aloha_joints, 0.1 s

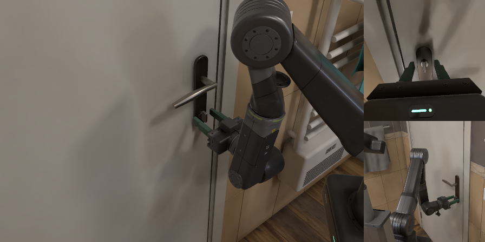R joints 3 58 115 43 -85 -5, 504 -219 929, 70 -71 0, 71 70 -2, 50. Torso joints 452. Camera 456 583 1593, 11 -76 -64, -99 -13 -1
[0.045, 1.019, 2.005, 0.748, -1.480, -0.095, 0.46, 0.452]

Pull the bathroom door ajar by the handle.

[0.036, 1.018, 2.014, 0.757, -1.487, -0.091, 0.46, 0.452]
